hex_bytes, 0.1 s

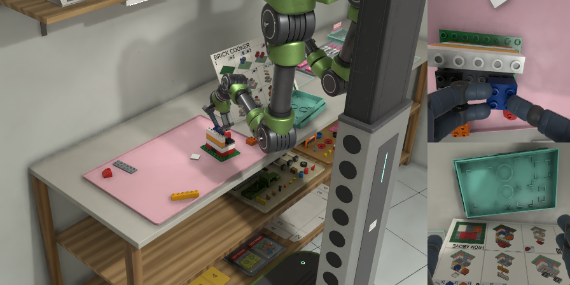R 352 1037 2297, 0 100 0, -61 0 -79, 126, tips 0 -75 146, 12 74 147, -12 74 147. L 35 1169 1977, -2 100 3, -62 -3 78, 14, tips 0 17 129, 12 -15 131, -12 -15 131. Base. Camera 2034, 1 53 85, 100 -1 0

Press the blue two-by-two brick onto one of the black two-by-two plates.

800800800800800800000800800800800800800800800800805804800800800800FFF800800800800800800800800800800800800
